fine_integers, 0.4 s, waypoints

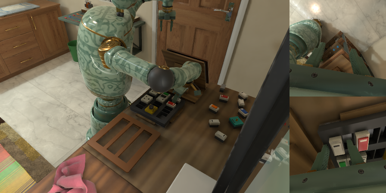R 425 -212 58, -22 15 -96, -56 -83 0, 41. L 380 319 242, 0 0 -100, 100 0 0, 57. Base. Camera 290 -1022 740, -4 77 -64, 100 4 -1
42490,-21179,5829,-29042,8897,3997,4089,38026,31854,24165,-22231,-22149,-28,5678,0,0,0

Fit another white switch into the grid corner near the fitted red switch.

42488,-21107,6679,-29048,8893,3995,5674,38025,31862,24153,-22229,-22147,-23,5678,2,2,0
